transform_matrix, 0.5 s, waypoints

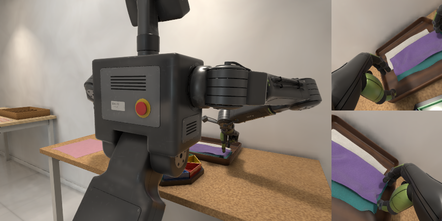R 537 -101 58, 16 7 -98, 99 0 16, 43, tips 14 18 125, 24 76 126, 6 75 126, -10 40 66, -21 39 60. L 456 123 131, 10 -6 -99, -99 1 -10, 43, tips 15 -18 125, 24 -76 125, 6 -76 125, -10 -40 66, -22 -40 59. Base. Camera -444 -347 386, 84 52 -14, 52 -85 1
right matrix: -0.016 0.986 0.163 0.537 0.998 0.005 0.067 -0.101 0.065 0.164 -0.984 0.058; gripper: 0.043; thumb: 0.014 0.018 0.125; index: 0.024 0.076 0.126; middle: 0.006 0.075 0.126; ring: -0.010 0.040 0.066; little: -0.021 0.039 0.060
left matrix: -0.017 -0.995 0.099 0.456 -0.998 0.012 -0.057 0.123 0.055 -0.100 -0.993 0.131; gripper: 0.043; thumb: 0.015 -0.018 0.125; index: 0.024 -0.076 0.125; middle: 0.006 -0.076 0.125; ring: -0.010 -0.040 0.066; little: -0.022 -0.040 0.059
base: 0.000 0.000 0.000

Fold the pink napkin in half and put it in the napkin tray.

right matrix: -0.016 0.995 0.094 0.457 0.999 0.011 0.053 -0.099 0.051 0.095 -0.994 0.134; thumb: 0.015 0.018 0.125; ring: -0.010 0.040 0.065; little: -0.021 0.039 0.059
left matrix: -0.017 -0.995 0.099 0.456 -0.998 0.011 -0.056 0.123 0.055 -0.100 -0.993 0.131; ring: -0.010 -0.040 0.065; little: -0.021 -0.040 0.059
base: -0.001 0.001 0.000
